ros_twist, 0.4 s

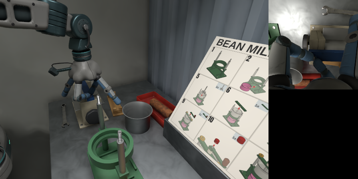R 483 -2 116, 1 0 -100, 74 67 0, 6, tips 0 -12 127, 114 0 146, 0 13 126, -114 0 147. Base. Camera 366 -527 431, 45 75 -48, 85 -52 -2

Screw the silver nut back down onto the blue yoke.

twist: {linear: {x: -0.001, y: 0.000, z: 0.000}, angular: {x: 0.00, y: 0.00, z: -1.07}}
gripper: {position: 0.016}
thumb: {thumb_x: 0.000, thumb_y: -0.015, thumb_z: 0.002}
index: {index_x: 0.008, index_y: 0.000, index_z: -0.008}
middle: {middle_x: 0.000, middle_y: 0.017, middle_z: 0.002}
ring: {ring_x: -0.011, ring_y: 0.000, ring_z: -0.009}
cmd_vel: {linear: {x: 0.000, y: 0.000}, angular: {z: 0.000}}
